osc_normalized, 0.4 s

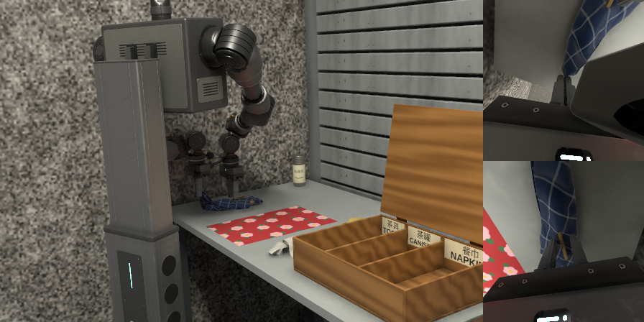R 450 70 51, 2 -1 -100, 38 92 0, 26. L 323 141 81, -2 1 -100, -23 -97 -1, 2. Base. Camera -1256 -1229 639, 79 58 -21, 58 -81 -6

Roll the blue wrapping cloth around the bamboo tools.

[0.006, -0.018, 0.093, 0.000, 0.000, 0.000, 0.46, 0.000, 0.000, 0.000, 0.000, 0.000, 0.000, 1.00, 0.000, 0.000, 0.000]
